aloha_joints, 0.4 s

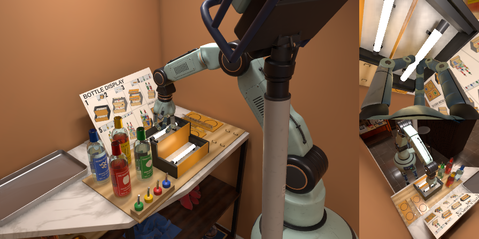R joints -9 27 86 -1 55 -5, 549 86 126, 8 2 -100, 97 24 8, 6, tips 0 -17 145, 3 6 145, -7 6 144. Torso joints 270. Base. Camera -332 705 806, 67 -54 -51, -63 -78 -1
[-0.153, 0.468, 1.499, -0.022, 0.951, -0.080, 0.04, 0.000, -0.017, 0.145, 0.003, 0.006, 0.145, -0.007, 0.006, 0.144, 0.270, 0.000, 0.000, 0.000]

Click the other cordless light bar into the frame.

[-0.153, 0.492, 1.527, -0.023, 0.888, -0.080, 0.25, 0.000, 0.013, 0.124, -0.029, -0.018, 0.107, 0.025, -0.014, 0.111, 0.270, 0.000, 0.000, 0.000]
